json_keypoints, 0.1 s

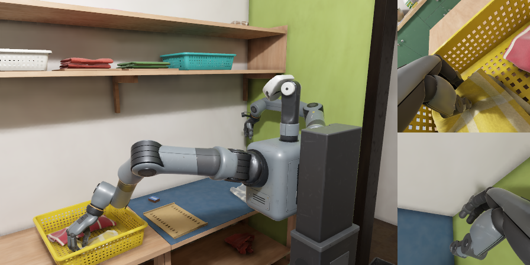R 701 -419 275, 0 0 -100, 91 -42 0, 45, tips 17 16 124, 26 78 124, 6 78 125, -15 78 121. L 444 661 35, -1 0 -100, 12 -99 -1, 1, tips 14 -35 124, 24 -53 125, 6 -53 126, -13 -49 121. Base. Camera -602 804 663, 82 -53 -20, -55 -84 -2
{"right": {"points": [701.1, -418.3, 394.6, 671.5, -405.0, 274.5, 730.7, -432.6, 274.7], "thumb": [16.8, 15.9, 123.9], "index": [26.3, 77.6, 124.4], "middle": [5.6, 77.8, 124.6], "ring": [-15.3, 77.7, 121.0]}, "left": {"points": [445.4, 660.6, 155.4, 445.2, 650.6, 35.4, 442.5, 671.8, 35.5], "thumb": [14.1, -35.2, 123.7], "index": [24.0, -52.8, 124.8], "middle": [5.6, -53.2, 125.9], "ring": [-12.7, -48.6, 121.3]}, "base": [0.0, 0.0, 0.000]}

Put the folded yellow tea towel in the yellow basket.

{"right": {"points": [700.9, -418.1, 394.7, 671.4, -404.9, 274.7, 730.6, -432.4, 274.8], "thumb": [16.9, 16.0, 123.9], "index": [26.9, 78.5, 124.6], "middle": [5.6, 78.0, 124.6], "ring": [-15.0, 77.9, 120.5]}, "left": {"points": [445.8, 663.6, 155.4, 445.5, 653.2, 35.5, 443.0, 673.7, 35.4], "thumb": [17.6, -34.2, 122.2], "index": [24.5, -60.8, 124.7], "middle": [5.6, -62.3, 124.9], "ring": [-14.2, -62.3, 122.4]}}
